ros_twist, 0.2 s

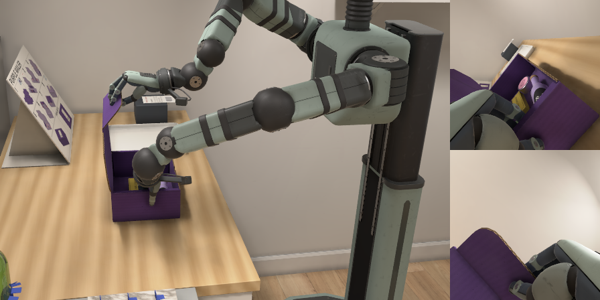R 660 11 1075, 70 -1 -72, 72 -2 70, 0, tips 13 35 104, 17 44 106, 3 45 105, -11 45 102. L 583 103 858, -1 -21 -98, 3 98 -21, 4, tips 11 -26 104, 17 -44 104, 1 -43 105, -11 -44 102. Base. Camera 691 1383 1530, -20 -90 -39, -98 20 3

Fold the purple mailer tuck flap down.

right_twist: {linear: {x: 0.000, y: 0.000, z: 0.000}, angular: {x: 0.00, y: 0.00, z: 0.00}}
right_gripper: {position: 0.000}
right_thumb: {thumb_x: 0.000, thumb_y: 0.000, thumb_z: 0.000}
right_index: {index_x: 0.000, index_y: 0.000, index_z: 0.000}
right_middle: {middle_x: 0.000, middle_y: 0.000, middle_z: 0.000}
right_ring: {ring_x: 0.000, ring_y: 0.000, ring_z: 0.000}
left_twist: {linear: {x: 0.000, y: 0.000, z: 0.000}, angular: {x: 0.00, y: 0.00, z: 0.00}}
left_gripper: {position: 0.000}
left_thumb: {thumb_x: -0.006, thumb_y: -0.001, thumb_z: 0.004}
left_index: {index_x: 0.004, index_y: -0.005, index_z: 0.000}
left_middle: {middle_x: 0.000, middle_y: 0.000, middle_z: 0.000}
left_ring: {ring_x: 0.000, ring_y: 0.000, ring_z: 0.000}
cmd_vel: {linear: {x: 0.000, y: 0.000}, angular: {z: 0.00}}
